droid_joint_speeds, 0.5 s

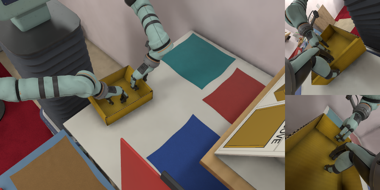R joints 55 24 -70 76 -131 45 163, 472 42 15, 0 2 -100, 42 91 2, 27, tips 12 19 105, 18 59 106, 3 58 105. L joints 42 32 -37 69 109 -90 -49, 487 158 33, 1 2 -100, 14 99 2, 22, tips 13 -22 103, 17 -56 104, 3 -58 104. Torso joints 313. Base. Camera 917 -245 780, -42 41 -81, 71 71 -1

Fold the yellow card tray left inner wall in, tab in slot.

[0.00, 0.00, 0.00, -0.01, 0.01, 0.00, -0.01, 0.86, 0.000, 0.001, -0.002, 0.000, 0.000, 0.000, 0.000, 0.000, 0.000, 0.04, -0.01, -0.07, 0.00, -0.11, 0.00, 0.09, 0.95, -0.001, 0.007, 0.005, 0.001, -0.007, 0.004, 0.000, 0.002, 0.001, 0.000, 0.000, 0.000, 0.000]
